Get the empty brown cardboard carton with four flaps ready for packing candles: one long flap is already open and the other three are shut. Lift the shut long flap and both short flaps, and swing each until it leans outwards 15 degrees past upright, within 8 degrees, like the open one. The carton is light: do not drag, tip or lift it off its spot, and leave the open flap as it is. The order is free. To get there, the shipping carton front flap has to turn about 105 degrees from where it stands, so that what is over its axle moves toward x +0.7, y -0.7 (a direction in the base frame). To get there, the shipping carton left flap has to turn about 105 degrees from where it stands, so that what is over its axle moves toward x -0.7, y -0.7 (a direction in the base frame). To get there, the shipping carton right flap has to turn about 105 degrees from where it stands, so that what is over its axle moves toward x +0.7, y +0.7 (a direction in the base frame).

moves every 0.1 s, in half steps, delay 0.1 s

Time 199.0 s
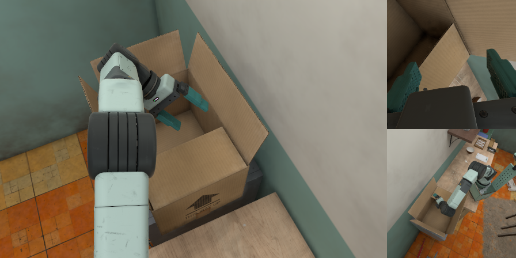C559 R490690370570569482571430509094e466614309

R500550496
R504570491
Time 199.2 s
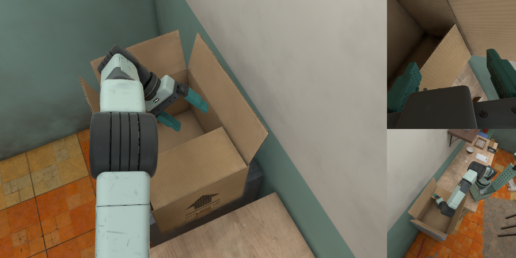C559 R490695370570569481571430508094e467617310

R506572487
R509568480
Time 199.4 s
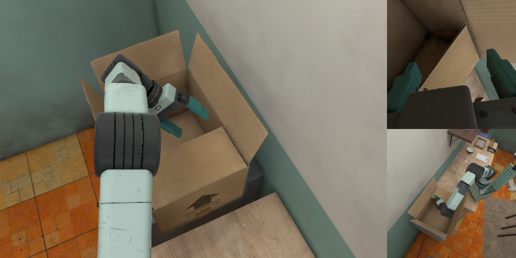C559 R491702368570569481571430508094e467619312

R512556474
R514536470
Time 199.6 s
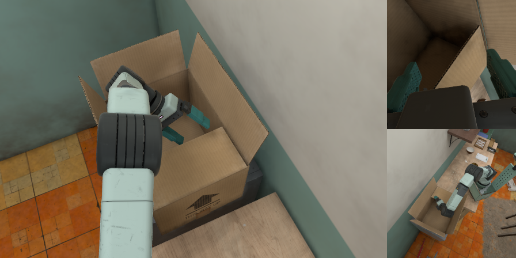C559 R492708366570569481571430508094e467620312

R514516470
R510488479
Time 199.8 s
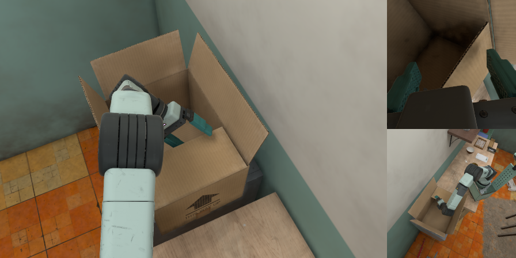C559 R493710362570569481571430508094e468619311

R505466490
R501446497
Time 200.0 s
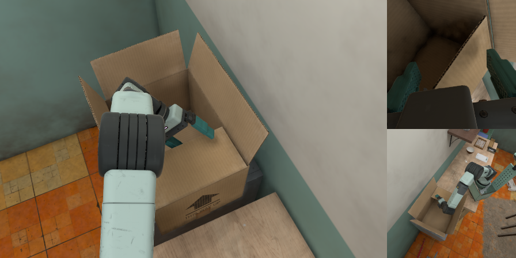C559 R494707361570569482571430508094e469616310

R501434497501500502500e510464475
R505420492504498502500
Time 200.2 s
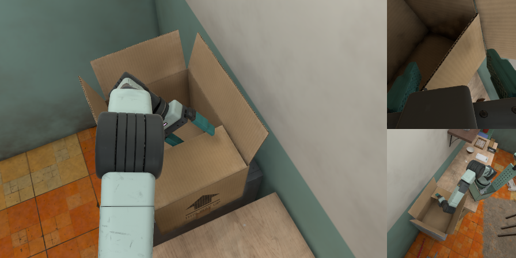C559 R494700361569570482572431508094e469612307

R511412484508494505500
R516410469512490507500
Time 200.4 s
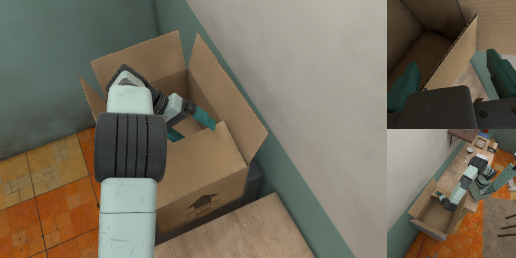C559 R495692360569571485572431507094e471605302

R523414454515486509500
R531424440516484511500
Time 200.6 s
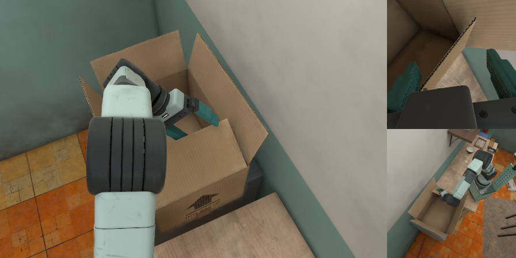C559 R497683355567574492574433507094e472596292

R535438432516484511500
R540454425518484513500
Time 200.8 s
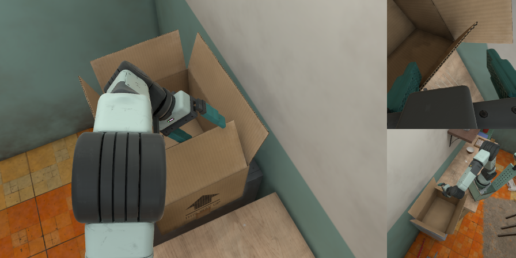C559 R500676348564577501576436508094e473587280

R540466422518484513500
R539480423518484513500
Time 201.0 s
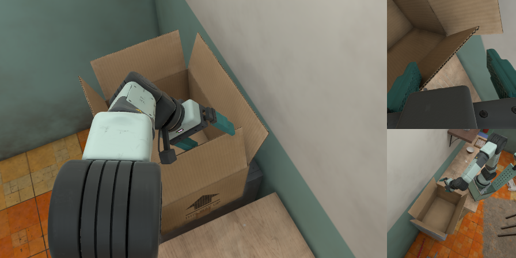C559 R505672340561579510579439508094e473580267

R532492432516486511500
R526500448515488509500
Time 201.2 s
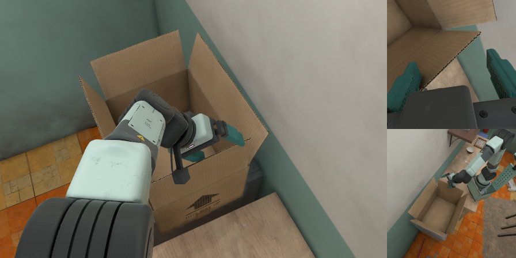C559 R508671333557580518580441509094e471576256

R518504465512490507500
R509504480
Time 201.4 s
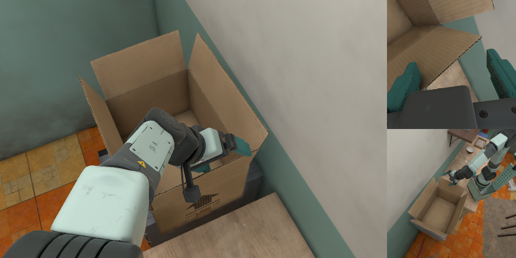C559 R510672329554581524582443509094e469575251

R505502492
R502500499500500500500
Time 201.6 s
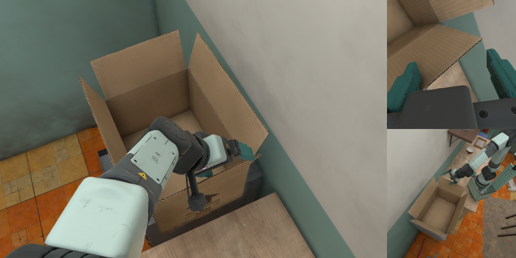C559 R511672328553581525582443509094e469574250

R500500500
hold
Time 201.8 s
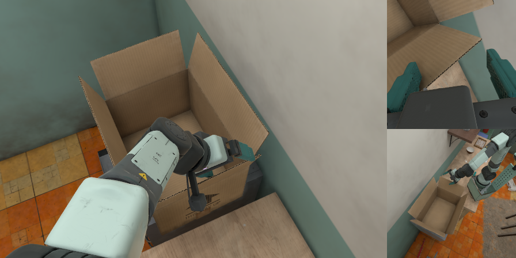C559 R511672328553581525582443509094e469574250

R498498504
R494482516
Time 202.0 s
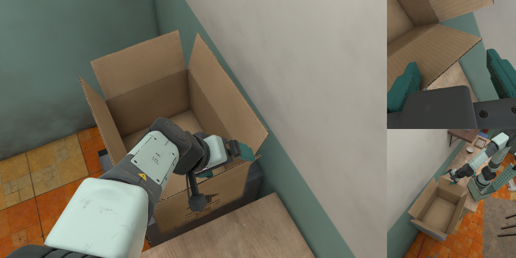C559 R511672328553581525582443509094e469574250

R487460527
R481434538
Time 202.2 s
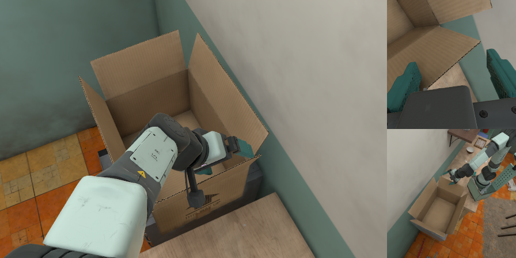C559 R509668331553581525582443509094e469574250

R479412545
R481400545
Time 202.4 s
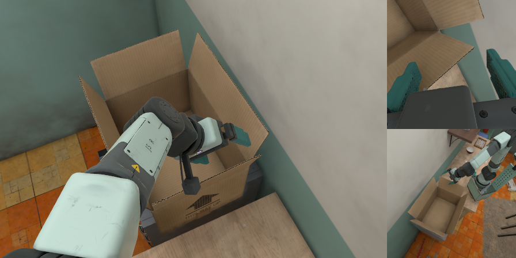C559 R507659335553581525582443509094e468574249

R483402537
R486416530
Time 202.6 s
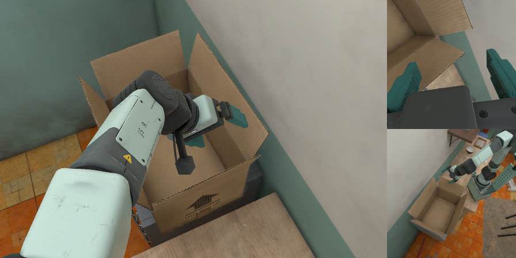C559 R505649339553581525582443509094e467574248

R490434521
R495466510
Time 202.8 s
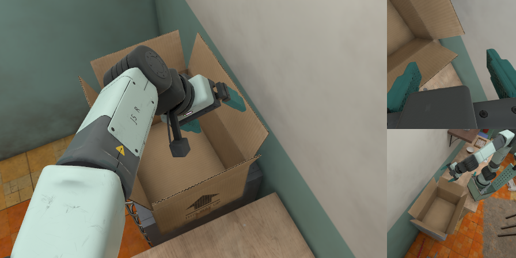C559 R504642342553581525582444509094e467574248

hold
R501498502
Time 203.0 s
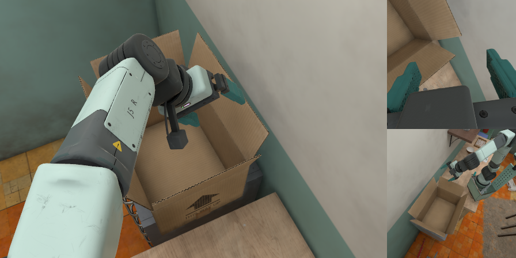C559 R504640342553581525582443509094e467574248

hold
hold
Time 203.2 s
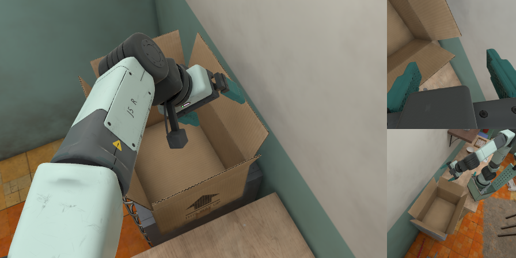C559 R504640342553581525582443509094e467574248

hold
hold
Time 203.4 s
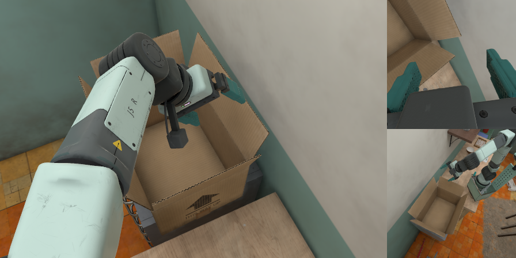C559 R504640342553581525582443509094e467574248

hold
hold
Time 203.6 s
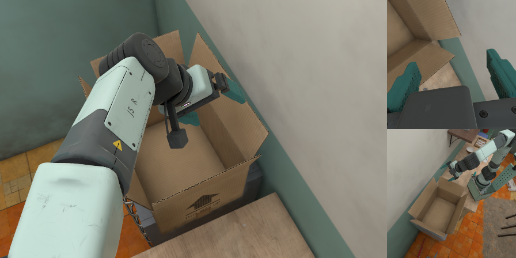C559 R504640342553581525582443509094e467574248

hold
hold
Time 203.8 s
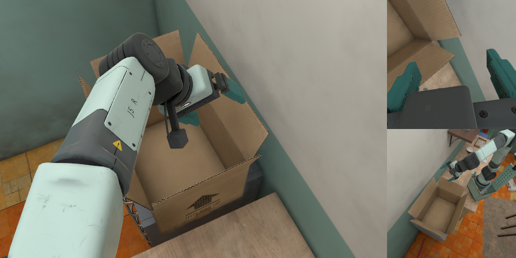C559 R504640342553581525582443509094e467574248

hold
hold
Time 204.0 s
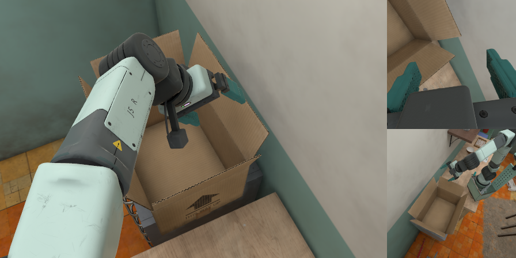C559 R504640342553581525582443509094e467574248

hold
hold
